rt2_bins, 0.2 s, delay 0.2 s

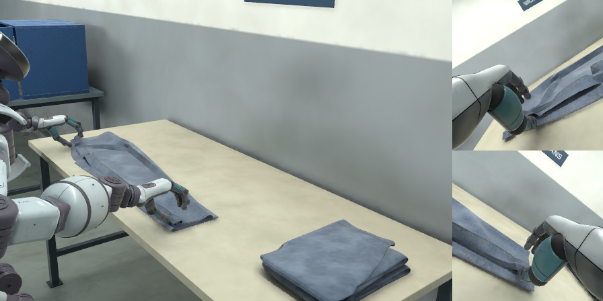R 560 -427 52, 56 -1 -83, 83 -1 56, 45, tips 21 25 153, 30 90 154, 6 90 155. L 582 477 47, 63 -14 -77, -75 17 -64, 44, tips 22 -25 153, 30 -91 155, 6 -89 155. Base. Camera -172 -1633 733, 58 75 -32, 80 -60 3

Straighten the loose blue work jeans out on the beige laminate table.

0 128 128 128 128 128 128 160 128 128 128 128 128 128 128 128 128 128 128 128 128 128 128 161 128 128 128 128 128 128 128 128 128 128 128 128
